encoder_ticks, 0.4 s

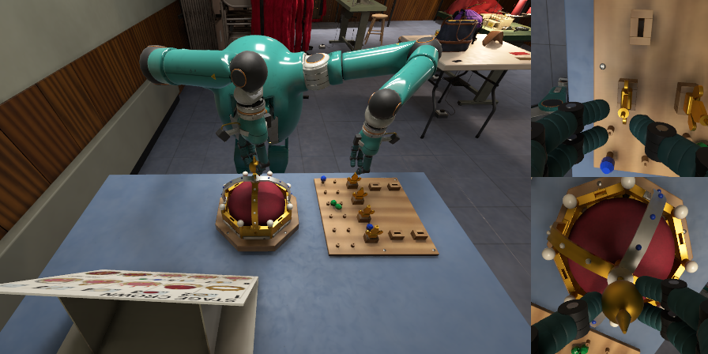R joints 135 27 -79 63 109 -96 -151, 531 70 1016, 0 1 -100, -80 -60 -1, 23, tips 0 -20 145, 12 20 147, -12 20 147. L joints 108 107 -83 121 -73 86 43, 381 378 903, -11 -1 -99, 99 10 -11, 15, tips 0 16 145, 12 -16 146, -12 -16 146. Torso joints 389. Base. Camera 988 157 1421, -71 -10 -70, -12 99 -2
3581,2356,1144,2765,3285,952,334,23,0,-20,145,12,20,147,-12,20,147,3282,3264,1109,3426,1218,3029,2542,15,0,16,145,12,-16,146,-12,-16,146,389,0,0,2048

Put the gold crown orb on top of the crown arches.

3569,2357,1143,2776,3277,962,339,8,0,-8,141,12,10,144,-12,10,144,3282,3264,1109,3427,1218,3029,2542,16,0,17,145,12,-16,146,-12,-17,146,389,0,0,2048
